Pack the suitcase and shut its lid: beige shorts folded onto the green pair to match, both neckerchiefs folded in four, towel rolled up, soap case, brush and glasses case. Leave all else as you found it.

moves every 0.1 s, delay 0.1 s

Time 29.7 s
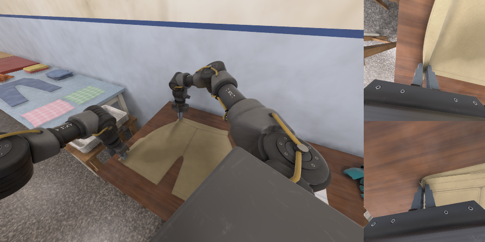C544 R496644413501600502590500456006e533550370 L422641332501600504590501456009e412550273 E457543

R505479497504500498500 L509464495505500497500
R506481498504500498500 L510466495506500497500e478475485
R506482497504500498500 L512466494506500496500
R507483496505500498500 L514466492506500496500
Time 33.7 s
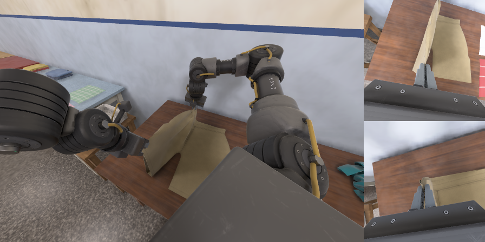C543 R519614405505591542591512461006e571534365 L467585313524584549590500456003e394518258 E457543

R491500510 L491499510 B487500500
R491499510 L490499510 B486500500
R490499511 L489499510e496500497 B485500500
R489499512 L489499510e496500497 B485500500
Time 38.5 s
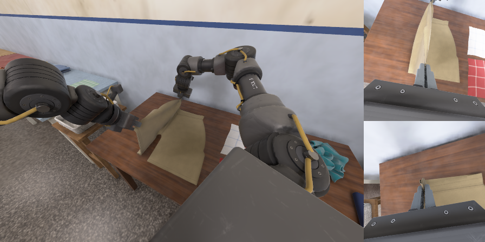C543 R499614432494585552592526469006e554536369 L456585336526581553590500456003e393525258 E457543

R517507492505497505500 L529508485
R516508493505497504500 L527510486501500499500
R514508494505497503500 L523510488501501499500
R510506495504498503500 L516507491
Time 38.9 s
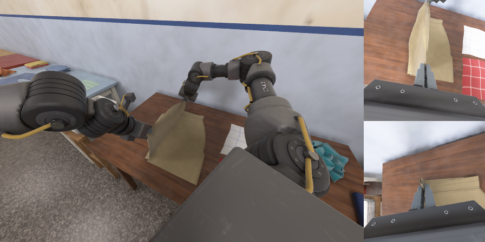C543 R505617429486581557591533475006e567539367 L468588330527579555590500456003e396526261 E457543

R506503497 L509504494
hold
hold
hold
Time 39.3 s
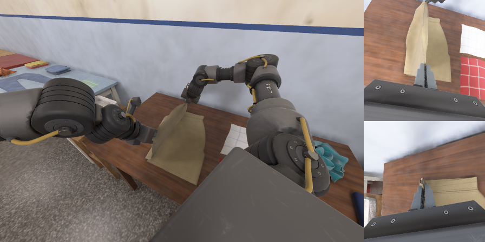C543 R508618428484579559591536477006e573541366 L471590329527579555589500455003e398527263 E457543

hold
hold
R499500501 L499499499
R496500502500499500500 L497499500501499500500 B498500498
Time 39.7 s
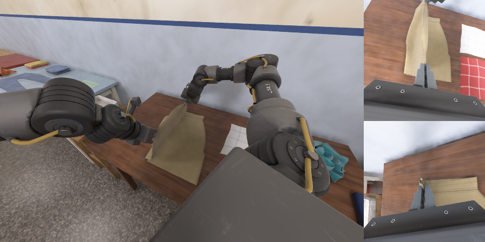C543 R508618428484579559591535477006e573541366 L471590329527579555589500455003e398527263 E457543

R493500503 L494499501 B496500495
R491499504501499500500 L493499502500499500500 B495500491
R488499505501499500500 L492499503 B493500488
R484500507 L489500504500499500500 B491500486
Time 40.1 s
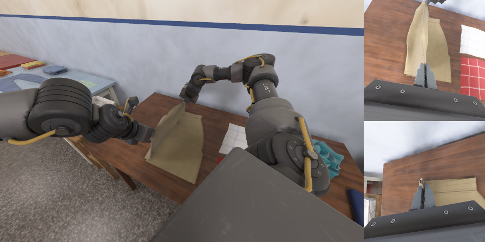C543 R505618429483579559591535479006e570541367 L469590330527579555590500456003e397528262 E457543

R479500509500498500500 L485500505500498500500 B489500484
R473499509501497500500 L481499505500497500500 B488500482
R468499509501497500500e470496505 L478499505500497500500 B486500479
R465499509501497500500 L477499505500497500500 B485500477
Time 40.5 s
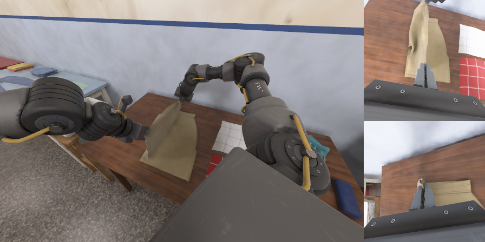C543 R495618432481579558592535481006e561541369 L462590332525579556591500459003e393529260 E457543

R462499509500496500500 L475499504500496500500e488498490 B484500476
R460499509500496500500 L473498504500496500500 B484500476
R456499509501496500500 L471499503500496500500 B484500476
R455499508501496500500 L470500502500495500500 B484500476
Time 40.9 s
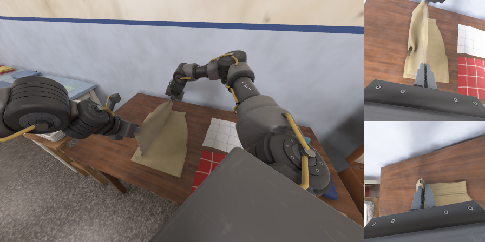C543 R479618436479580557593535486006e546540371 L452590334522579557593500464003e388529256 E457543

R454500506501495500500 L471500501500495500500 B484500477
R455500505501495500500 L472499500500495500500 B485500477
R457499504501496501500 L473499499500496500500 B486500478
R459499503501496501500 L474499499500496500500 B487500480
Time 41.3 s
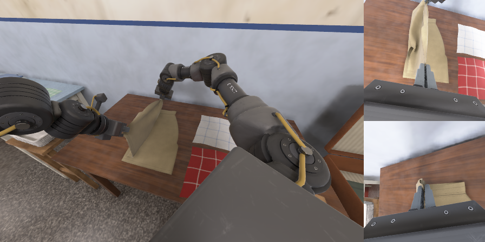C543 R461618438475579555593535493006e529542370 L441590335519579559595500470003e383530252 E457543

R461500501501496500500 L475500498500496500500 B489500483
R463499500501496500500 L477499497500496500500 B490500486
R467500499500497500500 L480499496500496500500 B492500488
R472499498500497500500 L483499495500497500500 B494500491
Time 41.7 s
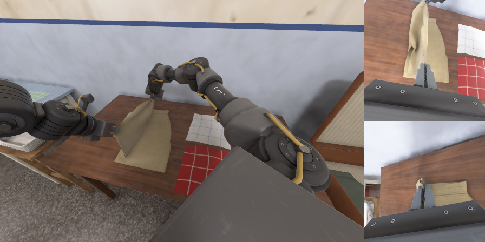C543 R446618438471579554594535498006e514545367 L431590334515579559597500475003e379531248 E457543

R478500497 L487500495500497500500 B496500494
R483500497501498500500 L490500495e496495493
R486500497 L493499495500498500500e497497495
R490499498501499500500 L495499496e497497495
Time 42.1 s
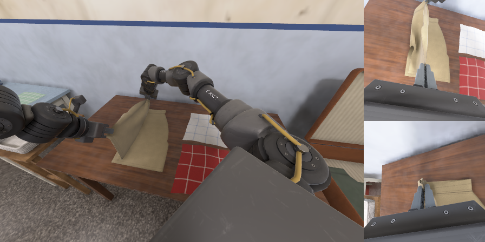C543 R437618437470579553594535501006e505547363 L426590332513579560598500479003e377530245 E457543

R493500498501499500500 L497500497e498499497
Le499498498
hold
hold
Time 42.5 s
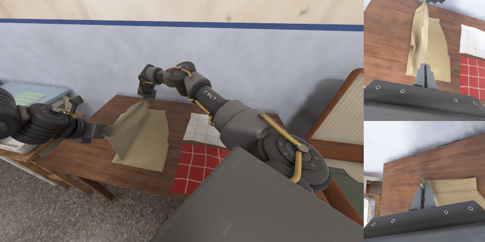C543 R435618436469579553594535502006e503548362 L425590331513579560598500480003e376529243 E457543

hold
hold
hold
R500499500
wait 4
R497497500 L491495501
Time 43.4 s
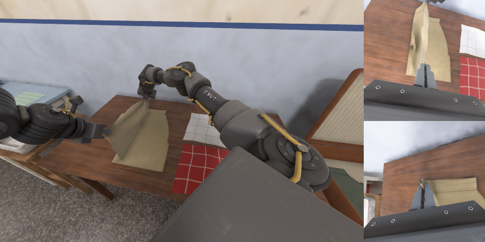C543 R435618436469579553594535502006e503548362 L425590331513579560598500480003e376529243 E457543

R493495501 L481490503
R490492502501500500500 L472486505499500500500
R488492502502500500500 L468486505
R490493502 L471489505498500501500
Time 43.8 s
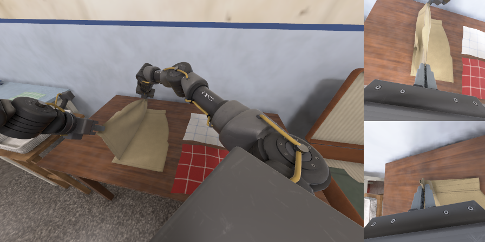C543 R432616437469579553594535502006e500548360 L417586333513579559598499480003e375528241 E457543

R493496502502500500500 L478493504
L488497502499499501500
R500501502502500500500 L495502500
R503504500 L504512498
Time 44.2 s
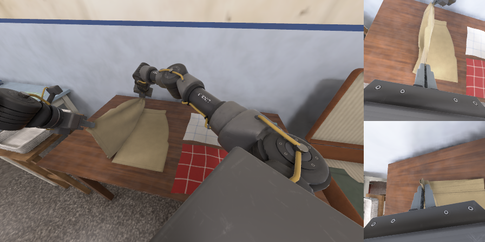C543 R429614437469578555594535503006e495548358 L409584334512581558598500480003e374527239 E457543

R506508499 L511521497
R509511499 L516527496e501512506
R509513498 L519527496
R510511498 L520524495499500500500
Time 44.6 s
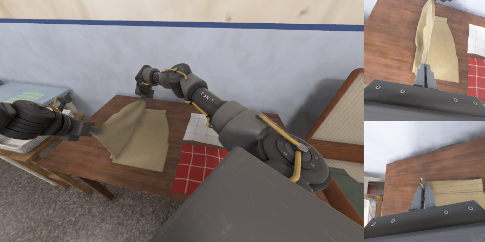C543 R432618437470577556594535503006e499549360 L413592333511581558598500480003e374531240 E457543

R509509498499500500500 L521519495
R510508498 L522516495
R509509497 L523515495
R510508498 L525513494499500500500
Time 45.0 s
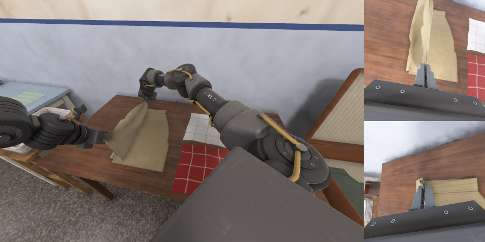C543 R436622436470578555594534503006e504550362 L422600332511581557598500480003e375535244 E457543

R510507498 L526512494
R510506498499500500500 L522509495
R507505498 L516506496
R504502499 L508502498
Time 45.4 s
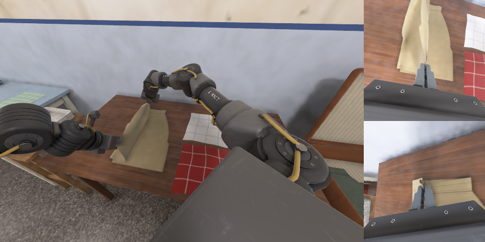C543 R439625435470578554594535502006e508550364 L431605330511582557598500480003e379538249 E457543

hold
R500499500
hold
hold
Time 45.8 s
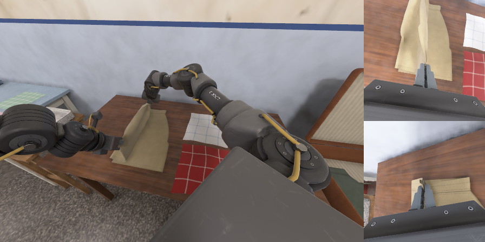C543 R440625435470579554594534502006e510550365 L433605330511582557598500480003e380538250 E457543

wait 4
R503501500500500501500 L507502498
R505502499 L514505496
R509503499500499501500 L522510494499500500500
R511504498500499502500 L526513493e515501515
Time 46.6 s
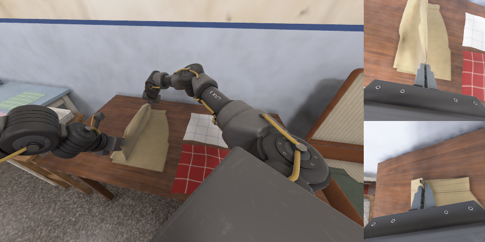C543 R441626435470578554594535502006e511550365 L435606329512582557598500480003e381539251 E457543

R513505499500499502500 L529516492e517504517
R512506498 L528516492499500501500
R511507499500499501500 L527518492
R511508499500499502500 L525519493
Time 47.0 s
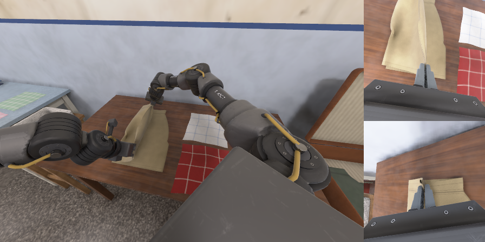C543 R445628434467578553593537503006e518551367 L446612326511582556598500481003e387541257 E457543

R511509499 L524520494
R511509499499500502500 L524521493499501500500
R510510499 L522522493
R510511499499499501500 L520524493499500500500
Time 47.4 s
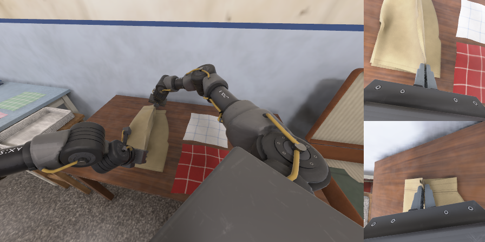C543 R450631433465578552592539504006e524552369 L456620324511583555598500480003e393546263 E457543

R508512499499499502500 L520526494
R508513500 L518526494498500500500e515517510
R507511500500500502500 L515523495e514514507
R505508500 L511517496
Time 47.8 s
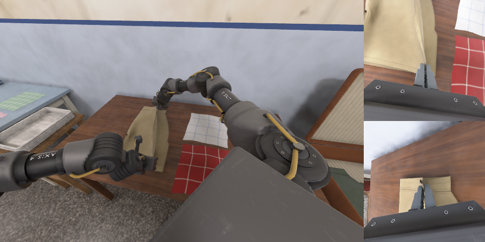C543 R453636433463578550591541504006e528555370 L464631322511583554598500480003e400554268 E457543

R503504501500500501500 L506509496
hold
hold
hold
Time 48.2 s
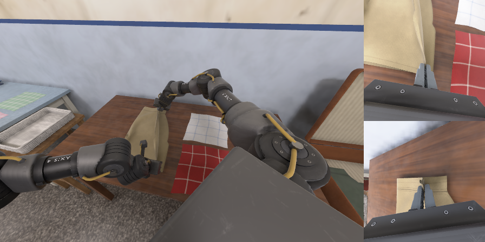C543 R455639432462578549591542504006e530557370 L467636322511583554598500480003e403558269 E457543

hold
R501500501501500501500 L502502498500499501500
R503501501501499502500 L504504497500498503500
R505503501500498504500 L508506495500497505500
R506504501500497506500 L512507494500496507500
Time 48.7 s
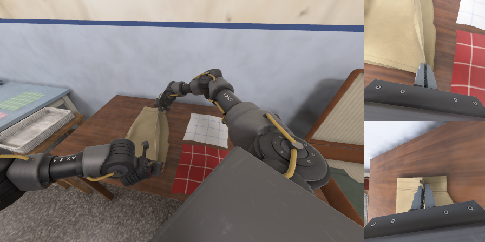C543 R456639432460577549590543505006e531557370 L468637321507583555598503482003e405558270 E457543

R507505501500497507500 L513509494501495507500
R507504501501498507500 L512509494501495507500
R506503502501498505500 L509507494500496506500
R504502502501499504500 L507505495500497505500
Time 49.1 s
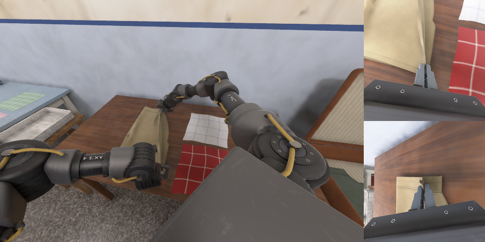C543 R458642432452574547586551509006e538559370 L472640320496582557599513489003e417558276 E457543

L504502496
R500499502
hold
hold
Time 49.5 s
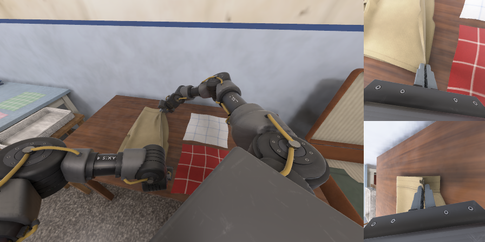C543 R459642431449573546584553509006e541560370 L474641319492582557598516491003e424559278 E457543

hold
R501499502501500500510 L503501499498502498510
R502499500501501500517 L505501501498503496518
R504499499 L507501500498503495500
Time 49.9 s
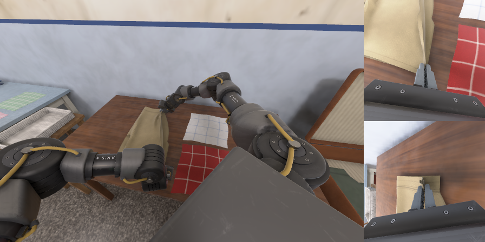C543 R459642432449573546584553510014e541560370 L474641320494582557598515490004e424559278 E457543

R506500497500501499505 L507499500499503495516
R509499498 L508499499499503495500e488508496
R509498498500500499500 L508500498498503495500e488512495
R508497498500500499500 L509500497498503495500e489514495
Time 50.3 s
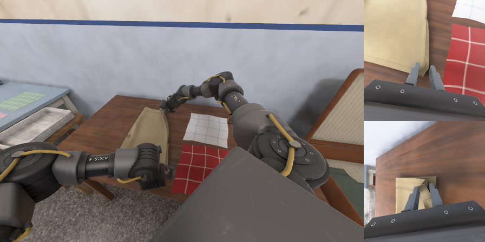C543 R462641431451573547585552509026e543560371 L478641319502583555599508485026e419561276 E457543

R508497498 L509499498499503496500e491513496
R509497498499501499500 L509498497499503496500
R510498497499501498503e506493500 L509498497499503496503
R510497498e506491500 L509497497498503495500
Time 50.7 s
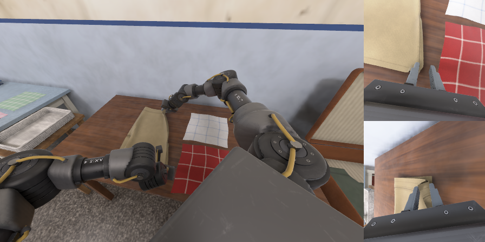C543 R465640430452574547586551508026e547558371 L481640318509584553598502481026e416566275 E457543

R510497498e508494500 L510497497498503495500
R510496498500500499500e508496500 L510497497498503495500
R510495497500501498503 L509496497499503496503
R507488496499501498500 L505489498498502498500
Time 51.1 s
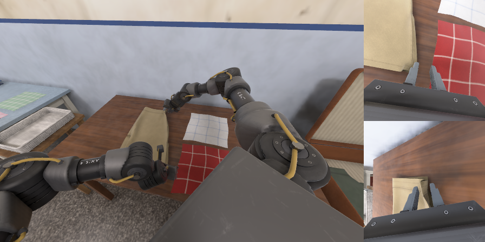C543 R470639429453575547587549507032e550556371 L485640317517585551597494477032e414567274 E457543

R506480494498502497505 L501480498496501499505
R507469490497503495500 L497468499494500501500
R510462486496504492504 L494461499493500501504
R513461484495503492500 L492460499492499502500
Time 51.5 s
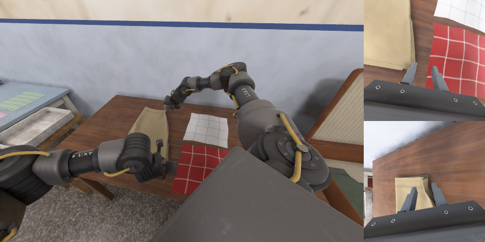C543 R473630426459579546589545503041e553550370 L485630317518587545597493476041e414561274 E457543

R515464482495501492500 L489463499493497502500e503449501
R518468481495499492500 L486465499493495502500e502444498
R519470479494498493500 L482467499494494502500e499447494
R521471478494498493500 L478468498494493502500e494459491
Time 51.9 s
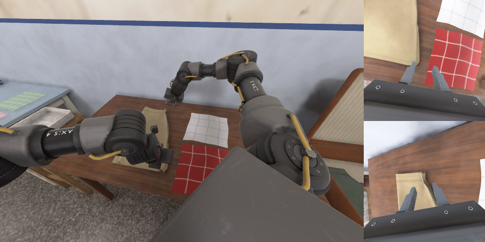C543 R479615419468585541594535500041e556540369 L481615316514592537598493482041e414542275 E457543

R522472477494497493504 L473469498495493502504e491462488
R524473475494497493500 L469470497495493502500e488467486
R526474474494497493505 L464471497495492502505e485466483
R529475473494497493500 L461472496494492502500e485465480
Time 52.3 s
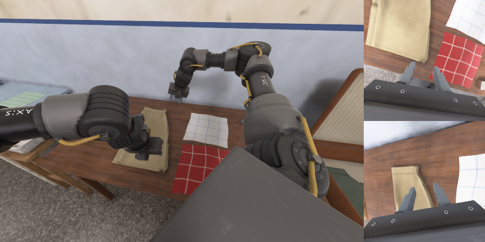C543 R489604410475591533596526501046e562532367 L469603315508595532600494492046e411526270 E457543

R531477472494497493500 L458474496494493502500e485464477
R534479471494497493500e521483489 L453475496494493502500e481471476
R535482470494497493503e521480488 L451478495495493502503e479481477
R537484469494497493500e523480486 L446481494495493502500e480480475
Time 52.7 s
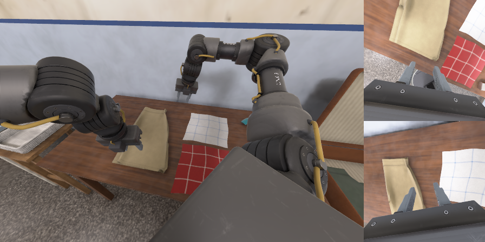C543 R502595399482595526598518504049e570526364 L452592314503597524600496503049e404513261 E457543

R537486468494497493500e524487486 L446483494495493502500e484478475
R533490473494498494500e521491488 L453486495496494502500e488483480
R525494479495499496500e515494491 L465490496497496502500
R514498489497499497500e508494494 L480495498498497501500
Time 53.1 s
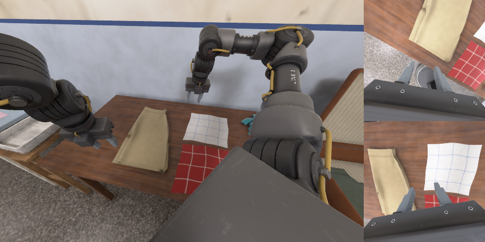C543 R515590388489598519599510506049e580521359 L432586312498598519599499512049e397505252 E457543

R505500496 L492499500
hold
hold
hold
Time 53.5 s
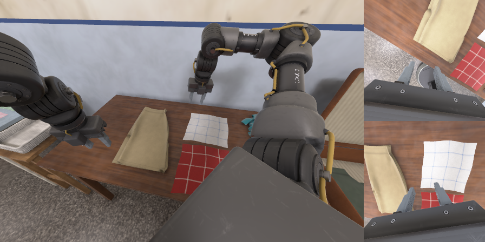C543 R518590386491598517599508507049e582519357 L428585311498598517599500514049e395504249 E457543

hold
hold
B507500500
B519500500
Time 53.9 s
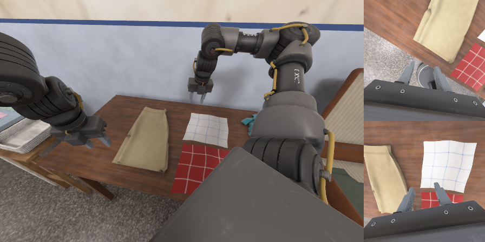C543 R518590386491598517599508507049e582519357 L428585311498598517599500514049e395505249 E457543

B534500500
B546500501
B556500501
L498501502 B562500501
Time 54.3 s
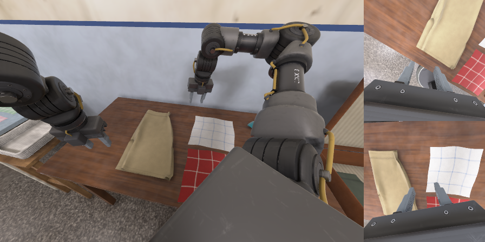C543 R518590386490598517599509507049e583519355 L428585311497598518599500514049e397504248 E457543

B564500501
B564500501
B559500500
B553500500
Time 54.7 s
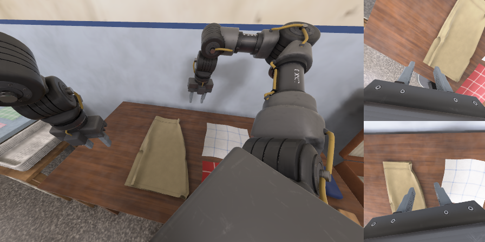C543 R518590386491598517599508507049e584519354 L428585311498598517599500514049e398504247 E457543

B543500501
B530500501
B516500500
B505500496
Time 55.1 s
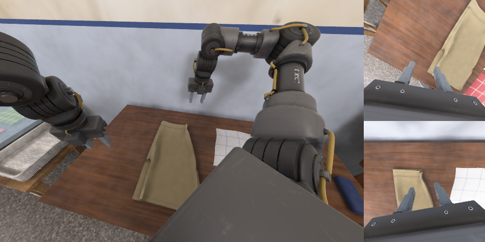C544 R518590385491598516599508507049e583519355 L429585311498599517599500514049e397504248 E457543

B500500486
B499500472
R502500500 L501500501 B499500459
B500500448
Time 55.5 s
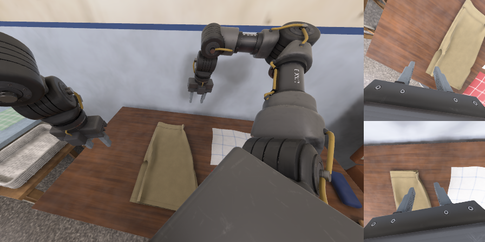C543 R518590386491598517599508507049e580519358 L428585311498598518599500514049e395504248 E457543

L502500501 B500500437
R502500500 L502499500500501500500 B500500430
B499500424
B500500421
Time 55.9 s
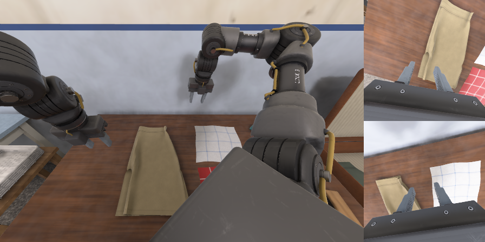C543 R518590386491598517599508507049e578519359 L429585311498598517599500513049e395504247 E457543

R500500499500501500500 B500500420
L500500500 B500500423
B500500429
B500500434
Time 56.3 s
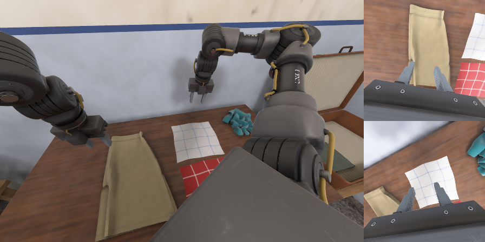C543 R518590385491598517599508506049e578519358 L429585311498598517599500513049e395504246 E457543

B500500444
R499499500 B500500456
L499500499 B500500468
R498499500 L498500499 B500500482
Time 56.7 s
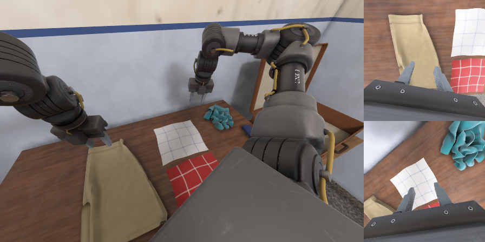C543 R518590386491598517599509506049e580519357 L429585311498598517599500513049e395504248 E457543

R497499499500499500500
L498500498500499500500
hold
hold
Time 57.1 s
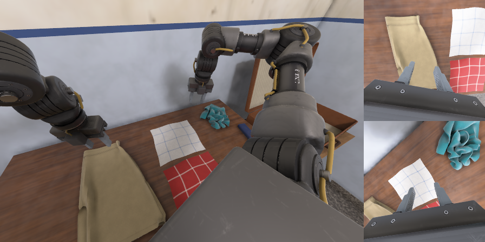C543 R518590386490598517599509507049e582519357 L428585311498598517599500514049e396504250 E457543

hold
E501500
E516502
E544506
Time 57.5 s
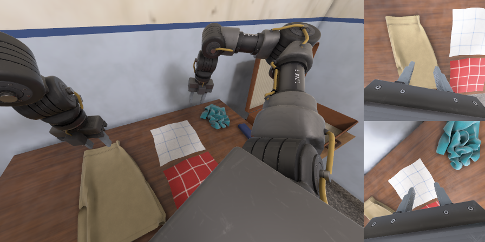C543 R518590385490598517599509506049e582519357 L429585311498598517599500514049e395504250 E457543

E579511
E608515
E623516
E620516
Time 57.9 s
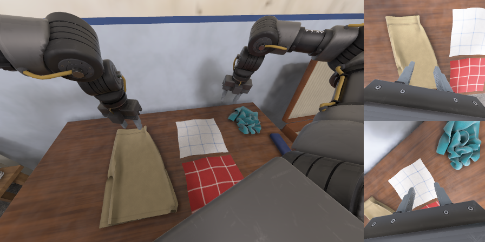C546 R567589372496598519596509475049e619518325 L458584330503598517598500482049e408503282 E476546

E600513
E565509
hold
hold
